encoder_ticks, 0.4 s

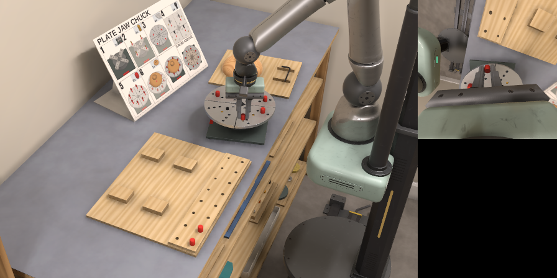R joints -28 5 8 124 -1 51 103, 341 219 143, 0 0 -100, 91 41 0, 13. Torso joints 479. Base. Camera -141 1509 1205, 32 -69 -65, -91 -42 0
1727,2103,2141,3464,2038,2624,3216,13,479,0,0,2048

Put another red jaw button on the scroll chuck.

1769,2089,2110,3518,2039,2586,3143,0,479,0,0,2048
